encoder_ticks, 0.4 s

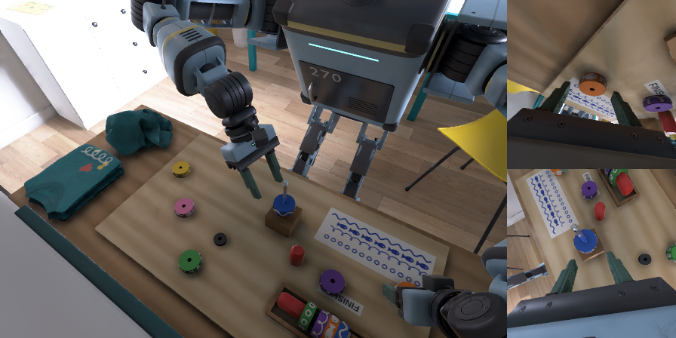R joints 139 29 -111 109 -77 44 -1, 494 -11 923, 12 48 -87, 97 -25 0, 55. L joints 120 46 -103 71 119 -96 52, 517 324 843, -44 -25 -86, 50 -87 0, 76. Torso joints 364. Base. Camera 818 192 1416, -53 -39 -75, -55 83 -4
3629,2379,781,3287,1168,2550,2042,55,3412,2573,873,2852,3398,956,2645,76,364,0,0,2048

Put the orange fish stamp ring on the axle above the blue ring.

3537,2381,801,3095,1250,2588,1814,51,3398,2569,873,2846,3393,966,2638,27,366,0,0,2048
